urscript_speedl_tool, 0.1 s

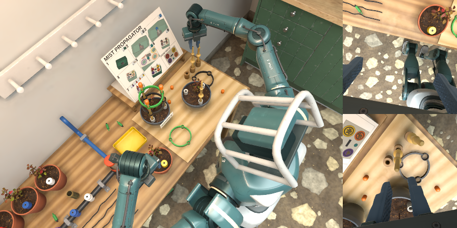R 47 999 870, 0 100 -1, 96 0 26, 26. L -143 835 164, 0 100 0, 64 0 77, 110. Base. Camera 1258, -6 90 43, 100 7 0

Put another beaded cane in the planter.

speedl(in_tool([0.000, 0.000, 0.000, 0.00, 0.00, 0.00]), a=5) # right
rq_move(195) # right
speedl(in_tool([0.000, 0.000, 0.000, 0.00, 0.00, 0.00]), a=5) # left
rq_move(0) # left
set_base([0.000, 0.000, 0.00])
